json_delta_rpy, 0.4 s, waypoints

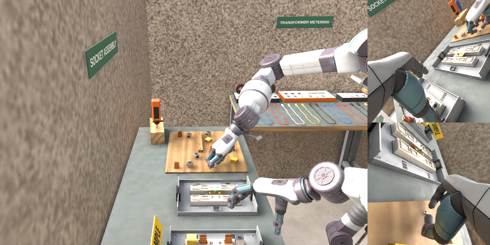R 675 -83 871, 36 -19 -91, 60 79 7, 8, tips 24 38 134, 26 79 136, 9 54 93. L 557 345 971, 31 -4 -95, -84 45 -30, 119, tips 21 14 152, 30 -130 154, 6 -130 154. Base. Camera 698 1068 1592, 9 -91 -41, -100 -9 -1

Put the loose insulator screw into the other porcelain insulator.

{"right": {"position": {"x": 0.6, "y": -0.5, "z": -10.7}, "rotation": {"roll": 0.0, "pitch": 0.0, "yaw": 0.3}, "thumb": {"thumb_x": 0.2, "thumb_y": -0.3, "thumb_z": 0.0}, "index": {"index_x": 0.5, "index_y": -0.6, "index_z": 0.0}, "middle": {"middle_x": 0.0, "middle_y": 0.1, "middle_z": -0.2}}, "left": {"position": {"x": 0.1, "y": -0.1, "z": 0.0}, "index": {"index_x": 0.0, "index_y": 0.1, "index_z": 0.0}, "middle": {"middle_x": 0.0, "middle_y": 0.1, "middle_z": 0.0}}, "base": {"forward": 0.1, "left": -0.1, "turn_left": 0.0}}
